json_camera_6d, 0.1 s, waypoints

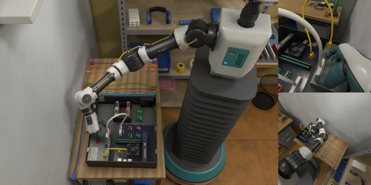R -176 211 1222, 49 53 69, -3 80 -60, 29, tips 19 17 124, 17 77 126, 6 45 63, -10 43 56, -22 41 51. Base. Camera 1215, 0 -59 -81
{"arm": {"position": [-0.176, 0.211, 1.222], "rotation": [0.872, -0.269, -0.409, -0.032, 0.803, -0.596], "gripper": 0.029, "thumb": [0.019, 0.017, 0.124], "index": [0.017, 0.077, 0.126], "middle": [0.006, 0.045, 0.063], "ring": [-0.010, 0.043, 0.056], "little": [-0.022, 0.041, 0.051]}, "base": [0.000, 0.000, 0.000]}

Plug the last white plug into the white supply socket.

{"arm": {"position": [-0.178, 0.214, 1.228], "rotation": [0.876, -0.262, -0.404, -0.033, 0.805, -0.593], "gripper": 0.014, "thumb": [0.018, 0.050, 0.115], "index": [0.019, 0.044, 0.115], "middle": [0.006, 0.045, 0.063], "ring": [-0.010, 0.044, 0.055], "little": [-0.021, 0.041, 0.051]}, "base": [0.000, 0.000, 0.000]}
